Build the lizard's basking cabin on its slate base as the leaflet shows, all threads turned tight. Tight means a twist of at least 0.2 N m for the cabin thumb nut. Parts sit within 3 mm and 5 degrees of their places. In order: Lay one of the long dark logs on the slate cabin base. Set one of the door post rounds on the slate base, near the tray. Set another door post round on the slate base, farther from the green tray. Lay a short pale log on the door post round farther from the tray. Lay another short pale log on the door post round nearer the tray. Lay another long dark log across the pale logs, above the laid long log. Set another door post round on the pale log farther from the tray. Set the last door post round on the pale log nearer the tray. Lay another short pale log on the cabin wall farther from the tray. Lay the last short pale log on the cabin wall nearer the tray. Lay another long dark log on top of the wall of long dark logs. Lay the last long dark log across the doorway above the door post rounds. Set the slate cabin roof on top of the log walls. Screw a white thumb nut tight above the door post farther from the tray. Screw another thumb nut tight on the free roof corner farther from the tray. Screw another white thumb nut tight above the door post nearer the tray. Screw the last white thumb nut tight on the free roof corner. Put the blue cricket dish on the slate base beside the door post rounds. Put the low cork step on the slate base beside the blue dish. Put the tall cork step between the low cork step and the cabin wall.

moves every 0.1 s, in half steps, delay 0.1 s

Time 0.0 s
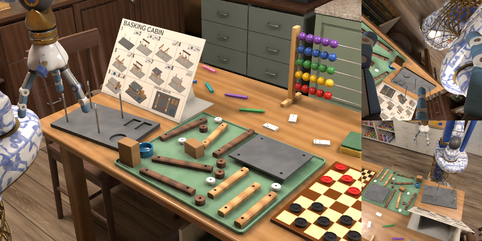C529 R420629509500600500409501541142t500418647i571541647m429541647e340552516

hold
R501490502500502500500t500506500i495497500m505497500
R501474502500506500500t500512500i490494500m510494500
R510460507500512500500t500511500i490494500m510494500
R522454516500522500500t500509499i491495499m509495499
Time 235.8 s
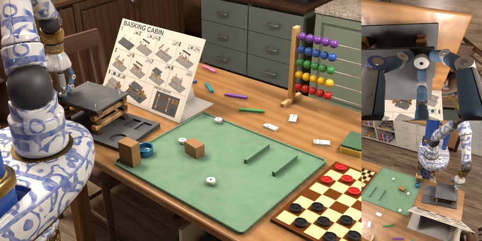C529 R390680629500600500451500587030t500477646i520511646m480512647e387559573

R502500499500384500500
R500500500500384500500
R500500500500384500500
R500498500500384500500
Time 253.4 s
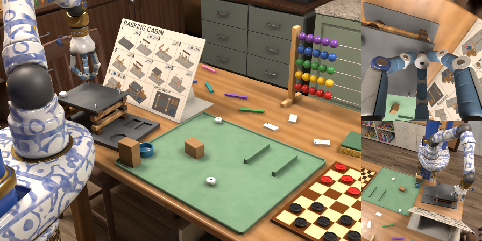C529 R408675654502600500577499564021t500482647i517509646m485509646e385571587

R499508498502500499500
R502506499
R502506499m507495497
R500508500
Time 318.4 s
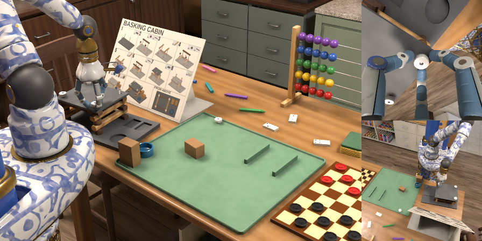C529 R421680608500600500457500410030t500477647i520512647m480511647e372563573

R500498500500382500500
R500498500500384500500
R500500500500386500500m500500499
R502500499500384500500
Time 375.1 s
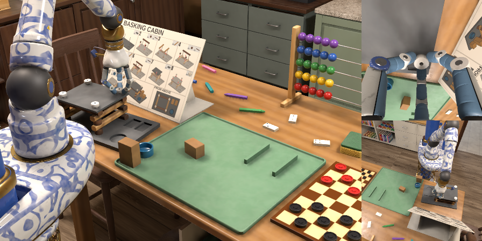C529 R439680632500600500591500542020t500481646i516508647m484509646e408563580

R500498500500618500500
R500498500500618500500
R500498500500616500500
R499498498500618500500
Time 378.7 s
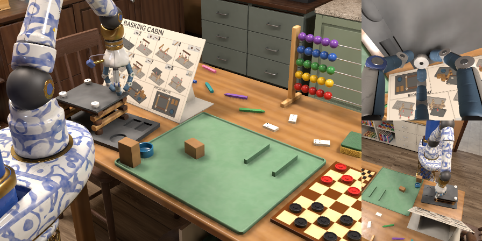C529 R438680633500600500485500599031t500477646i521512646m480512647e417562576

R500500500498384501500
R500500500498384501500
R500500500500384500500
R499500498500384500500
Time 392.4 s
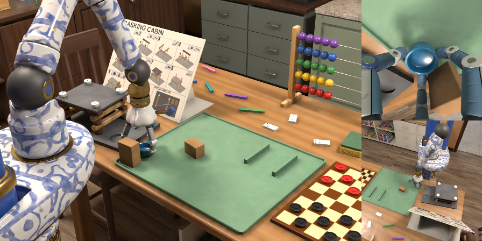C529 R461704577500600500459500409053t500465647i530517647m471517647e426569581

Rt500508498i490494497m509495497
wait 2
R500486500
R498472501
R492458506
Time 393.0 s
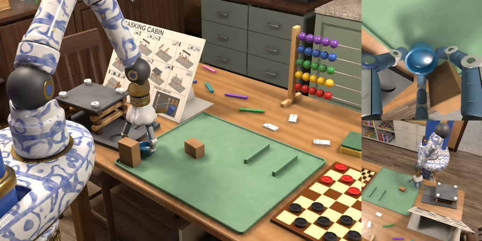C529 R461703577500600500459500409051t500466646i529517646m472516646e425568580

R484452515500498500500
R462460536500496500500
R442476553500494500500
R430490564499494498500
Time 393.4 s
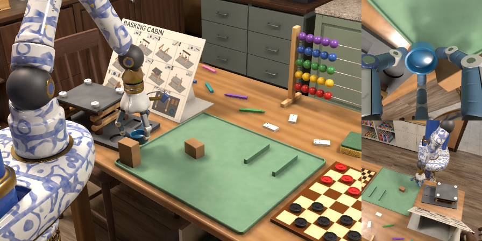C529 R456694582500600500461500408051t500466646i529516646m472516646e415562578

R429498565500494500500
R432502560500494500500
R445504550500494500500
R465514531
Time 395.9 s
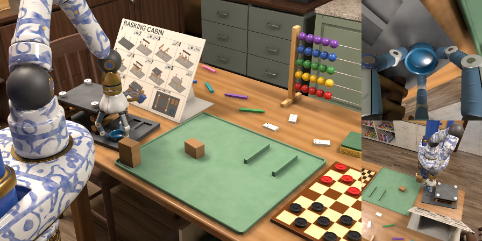C529 R438704598500600499466499406051t500466646i529517647m472516646e403569587

hold
Rt500503499i495498499m504498499
Rt500499500i500499500m501500500
Ri501500500m499500500
Rt500498500i502501500m499501500
Rt500498500i502501500m498501500
Rt500497500i502501500m498501500
Rt500495500i505503500m494504500
hold
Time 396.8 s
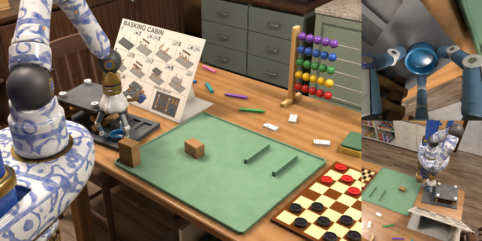C529 R438704598500600499466499406057t500462646i532518647m469518647e403569587

hold
Rm498501500
hold
hold
R500482500
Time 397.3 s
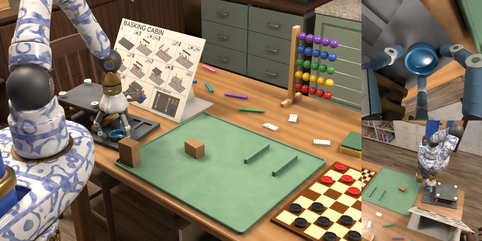C529 R438704598500600499466499406067t500459646i536521647m464521647e403569587

R503464498t500497501i503502500m497501500
R522452489t500496501i504502500m496502500
R545452479t500496500
R575462467
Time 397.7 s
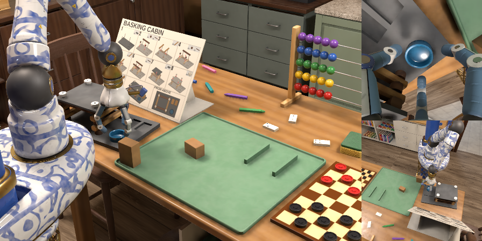C529 R441697597500600499466499406073t500455647i538522647m462522647e401565583

R593478458498498501500
R598492455498488501500
R592498457499474498500
R574498465500446497500
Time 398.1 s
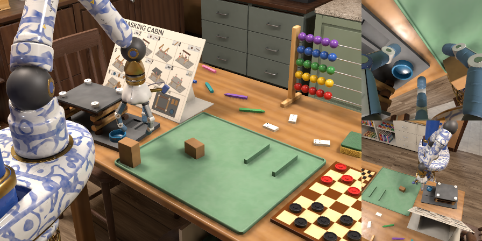C529 R460692588499600498472498404076t500454646i539523647m460523647e411564580

R558498474502420499500
R548500477500408500500
R542500479500406500500
R539500481502404499500
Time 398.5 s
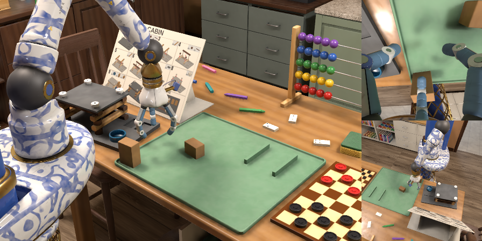C529 R472692582500600498529498404076t500454646i540523647m460523647e424564576

R538498484502406499500
R537498483500406500500
R537500483500406500500
R537500483501406502500
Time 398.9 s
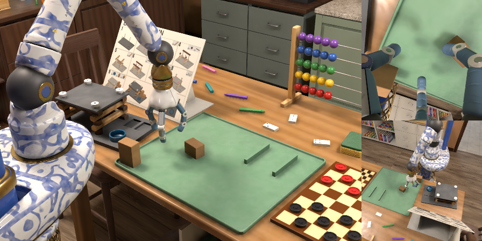C529 R480692579501600499583499444076t500454646i540523647m460523647e433563570

R540498483501406502500
R541498482500404500500
R541500482500408500500
R539500481501414502500
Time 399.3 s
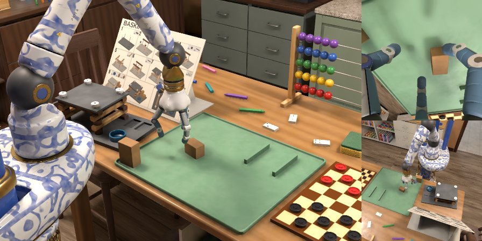C529 R488692575501600500599499511076t500454646i540523647m460523647e442563562

R537500483501426502500
R531500485500442500500
R524500489500458500500
R514498495500478500500
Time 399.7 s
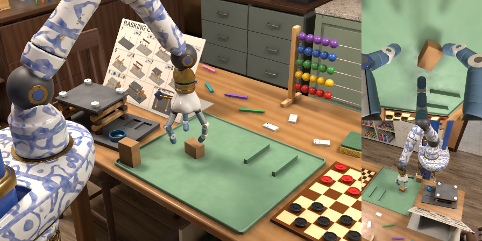C529 R496692572500600500582500557076t500454646i540523647m460523647e449564556

hold
R500500500
hold
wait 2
R500516500
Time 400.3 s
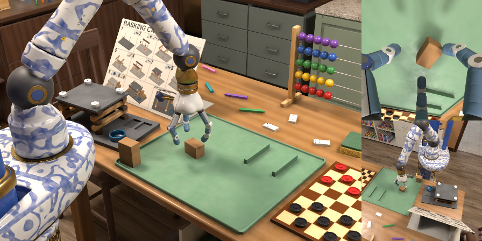C529 R497692572500600500579500562076t500454646i540523647m460523647e450565555

R500532500
R500538500
R500534500
R499528498
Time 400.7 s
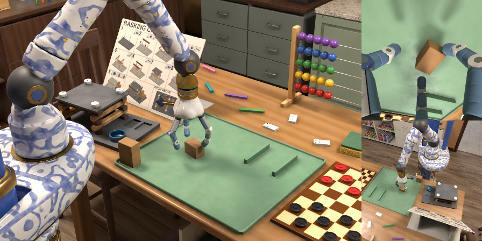C529 R497698572500600500579500561076t500454646i540523647m460523647e454569556

R499522498
hold
R500502500
hold
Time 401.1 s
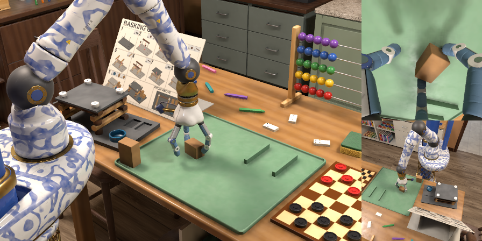C529 R497702571500600500579500561076t500454646i540523647m460523647e455571557

Rt500505500i495498500m504498500
hold
Rt500505500i495498500m504498500
Rt500505500i495497500m504497500
Rt500505500i495497500m504497500
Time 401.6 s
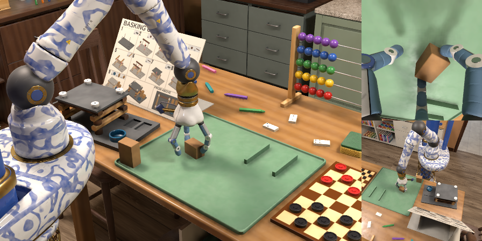C529 R497702571500600500579500561067t500458647i535521647m464521647e455571557

Rt500505500i500499500m501500500
Rt500505500m500501500
Rt500505500
Rt500505500
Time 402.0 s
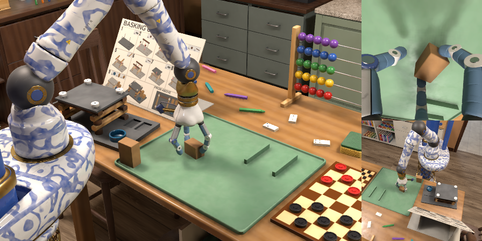C529 R497702571500600500579500561061t500465647i535519647m464520647e455571557

Rt500505500
Rt500505500
Rt500505500
Rt500505500
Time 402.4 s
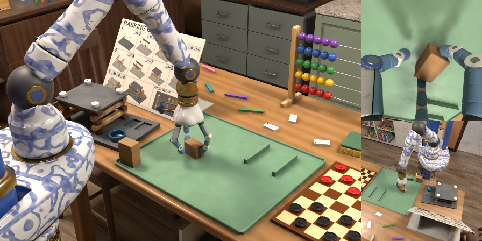C529 R497702571500600500579500561058t500471647i535519647m464520647e455571557

Rt500505500
Rt500505500
Rt500505500
Rt500505500
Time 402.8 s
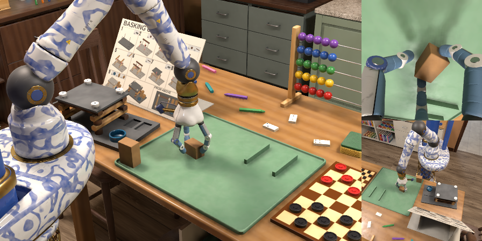C529 R497702571500600500579500561053t500478646i535519647m464520647e455571557

Rt500505500
Rt500505500
Rt500505500
Rt500505500
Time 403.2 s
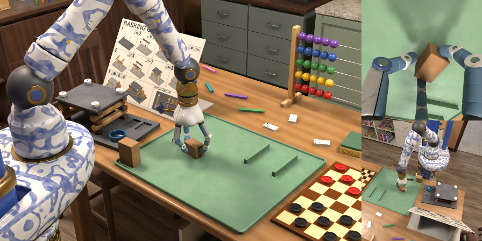C529 R497702571500600500579500561049t500484647i535519647m464520647e455571557

Rt500505500
Rt500505500
Rt500505500
Rt500505500
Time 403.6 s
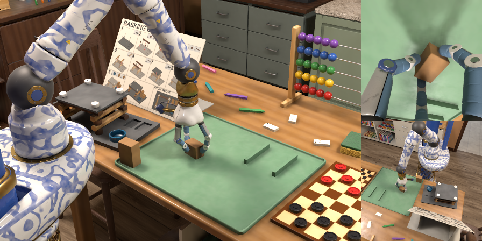C529 R497702571500600500579500561045t500490647i535519647m464520647e455571557

Rt500501499i497499499m502499499
Rt500503497i492496498m507496498
Rt500504497i490495498m510494498
hold
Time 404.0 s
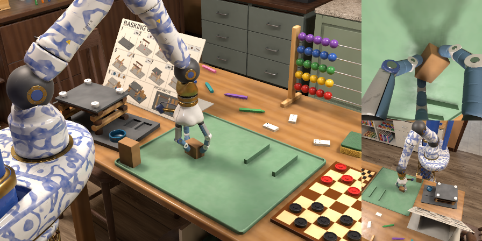C529 R497702571500600500579500561041t500493646i534519647m465520646e455571557

Rm509496498
Rm509497498
hold
hold
R500486500
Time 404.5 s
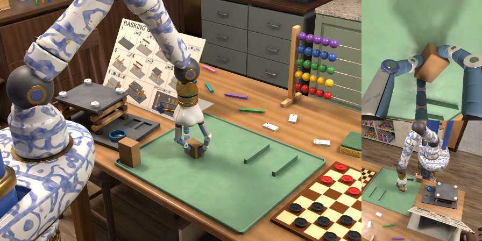C529 R497702571500600500579500561040t500494645i533518647m466519646e455571557

R500470503500498500500
R491456512500490500500
R481452521500478500500
R467462539502458499500
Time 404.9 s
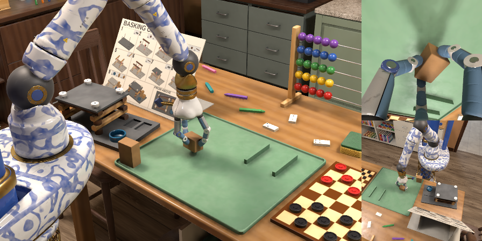C529 R496695573500600500576500565040t500494645i533518647m466519646e452567556

R456478552502442499500
R453488557500432500500
R455496553500428500500
R458498551500428500500
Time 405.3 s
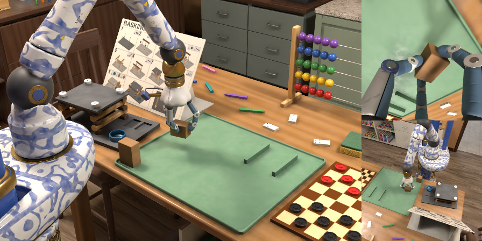C529 R487691583501600501542499591040t500494645i533518647m466519646e446563556

R460500550500428500500
R459500548501430502500
R459502548503430500500
R459502548503428500500
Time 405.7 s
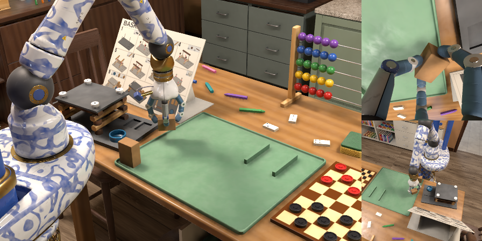C529 R478691594500600501491499600040t500494645i533518647m466519646e444563558

R460502550503428500500
R458500551501430502500
R455500553501432502500
R455502553501438502500
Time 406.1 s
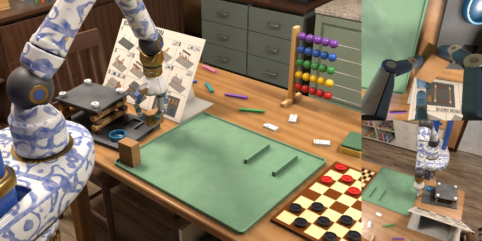C529 R469691604499600502443498582040t500494645i533518647m466519646e444564560

R457504549503446500500e492510526
R472512533502466499500e495510526
R485520516500484500500
R496516505
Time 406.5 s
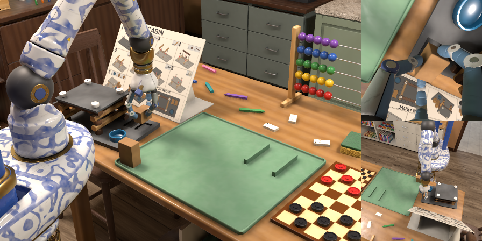C529 R461693613499600502419497559040t500494645i533518647m466519646e443566565

hold
hold
hold
Rt500502499i491496497
hold
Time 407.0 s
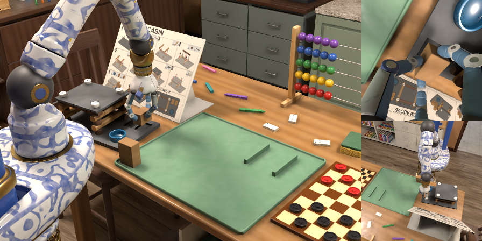C529 R461695613498600502419497558040t500494645i533518647m466519646e444567566

hold
R500508500
R500516500500498503500
R501520502
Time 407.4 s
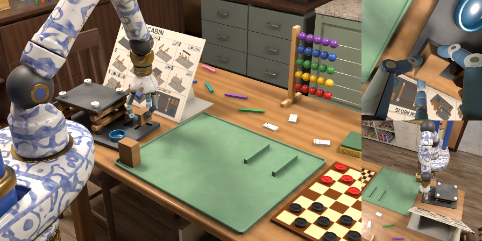C529 R461695613498600502419497558040t500493646i533517646m466519646e445567566

R503516500500500503500
R500512500
R500508500
R500506500
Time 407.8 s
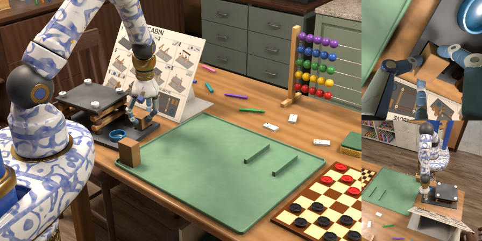C529 R461699613496600502418496558040t500493646i533517646m466519646e447570568

R500508500
R500508500
R500508500
R500506500
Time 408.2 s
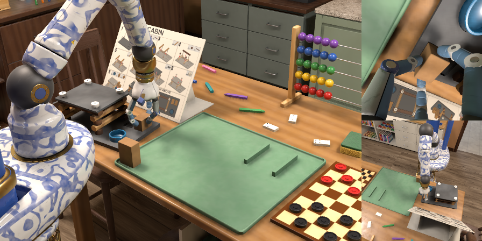C529 R461701613496600502418496558040t500493646i533517646m466519646e448571569

R500506500
hold
Ri492497498m508496498
hold
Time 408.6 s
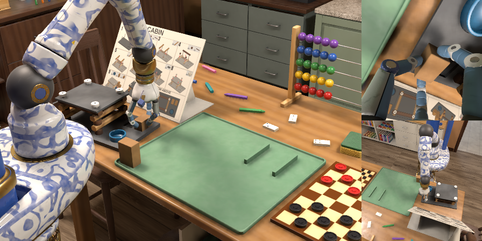C529 R461702614496600502418496558040t500493646i533517646m466519646e448572569

hold
Rt500501499i496499499m504498499
Rt500501500i499500500m500501500
Rt500499500i501500500m499501500
Rt500498500i501501500m499501500
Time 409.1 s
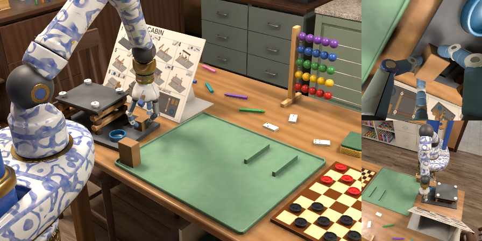C529 R461702613496600502418496558041t500493646i534518646m465519646e448572569

Rt500497500i502501500m498501500
Rt500497500i502501500m498501500
Rt500487500i507505500m493504500
Rt500478500i511508500m489507500
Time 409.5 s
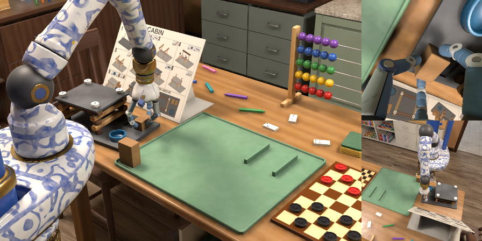C529 R461702613496600502418496558046t500490646i536519646m463520646e448572569

Rt500474501i511508500m489507500
Rt500479501i506504500m494504500
Ri501501500m499501500
Ri498499500m502500500
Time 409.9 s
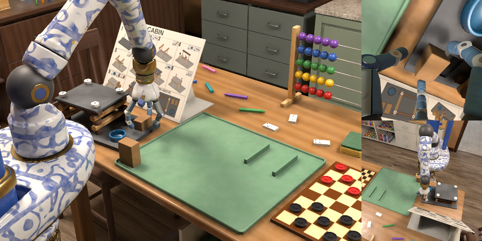C529 R461702613496600502418496558081t500463647i547526646m452527646e448572569

Ri496498500m503499500
Ri496498500m504498500
Ri496498500m504498500
Ri496498500m505497500
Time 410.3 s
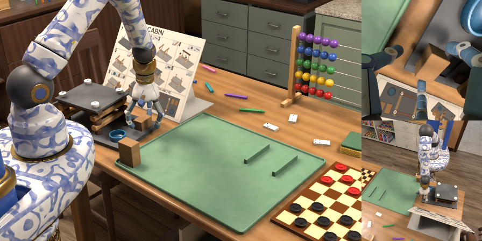C529 R461702613496600502418496558080t500458647i544525646m455526646e448572569

Ri496498500m505497500
Ri495498500m504497500
Ri496498500m504498500
Rm503498500
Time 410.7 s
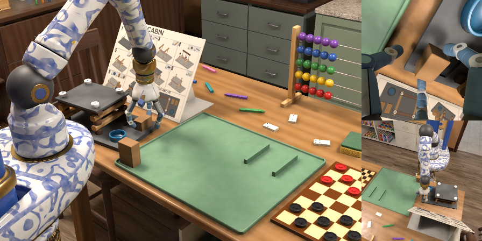C529 R461702613496600502418496558073t500458647i539523646m460523646e448572569

hold
hold
R499482498
R499462496t500497500i502501500m498501500
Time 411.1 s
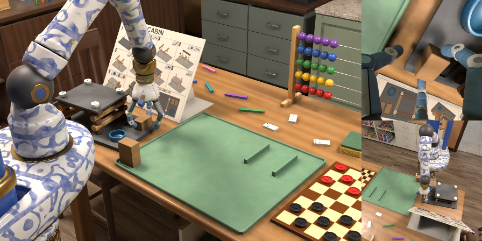C529 R461701613496600502418496558069t500458647i537522646m463521646e447571568

R496440485500510500500t500496500i503501500m497502500
R494428475500524500500
R488422457499540498500
R484422442497552500500i501501500
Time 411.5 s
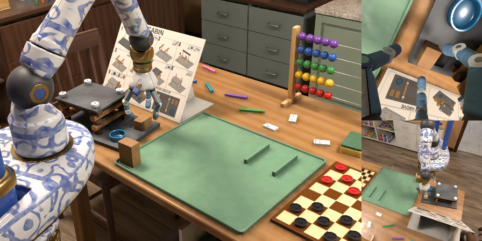C529 R461689610497600503426496567075t500455647i539522646m460523646e443564563

R482428436498556501500
R484434438498558501500
R485438439497560500500
R485442439497560500500
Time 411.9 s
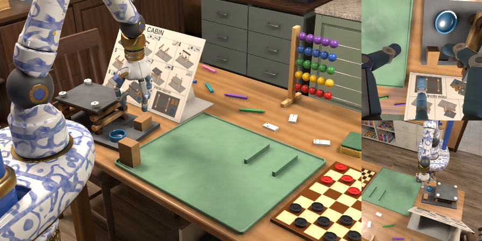C529 R457674596499600503458497591076t500454647i540523646m460523646e430552550

R486444441498560501500
R486444441497560502500
R486444441496560501500
R483444440497558500500
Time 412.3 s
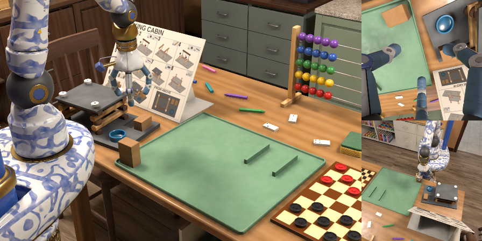C529 R454662584500600502501498600076t500454647i540523646m460523646e416545539

R484440438498560501500
R484438435497558502500
R485440436497552502500
R484444442497546502500
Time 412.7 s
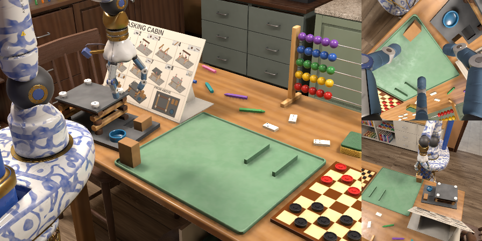C529 R451649571501600502541498591076t500454647i540523646m460523646e401542526

R487454452497536502500
R491464464496524501500
R497480480497512500500
R500494493498504501500
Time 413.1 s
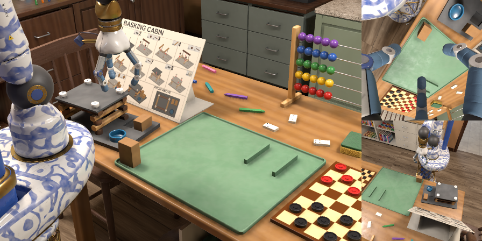C529 R449640562501600500561499579076t500454647i540523646m460523646e389543518

hold
hold
hold
R500506500e497508502
